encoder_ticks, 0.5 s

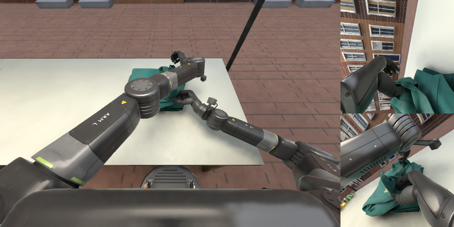R joints 36 46 -63 116 -18 -19 150, 464 -20 890, 17 96 -21, 99 -16 3, 2, tips 15 36 124, 19 55 124, 5 51 127, -13 47 122, -27 86 110. L joints 81 -22 -92 22 11 -68 42, 709 -23 892, 35 68 -64, -94 25 -24, 45, tips 15 -17 124, 21 -77 125, 4 -77 125, -12 -78 122, -27 -80 109. Torso joints 253. Base. Head 0 54. Camera 102 -2 1327, 52 0 -85, 0 -100 0
2459,2575,1332,3371,1840,1828,3749,2,15,36,124,19,55,124,5,51,127,-13,47,122,-27,86,110,2968,1793,1000,2298,2178,1273,2522,45,15,-17,124,21,-77,125,4,-77,125,-12,-78,122,-27,-80,109,253,0,0,2048,2049,2662

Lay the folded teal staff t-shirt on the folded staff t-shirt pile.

2459,2576,1331,3371,1840,1828,3749,0,19,66,110,20,43,119,5,39,121,-13,48,122,-27,86,110,2971,1795,1010,2299,2182,1287,2533,45,15,-16,124,21,-77,125,4,-78,125,-12,-78,122,-27,-80,109,253,0,0,2048,2047,2662
